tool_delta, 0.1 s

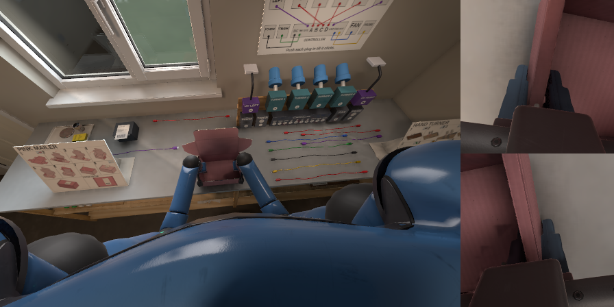R 60 856 368, -2 97 23, 100 0 10, 13. L -174 852 349, 1 97 22, 100 -3 9, 22. Base. Camera 887, 0 88 48, 100 0 0

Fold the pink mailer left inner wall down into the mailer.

R499499504500499500493 L500496503499500501490 B500500500
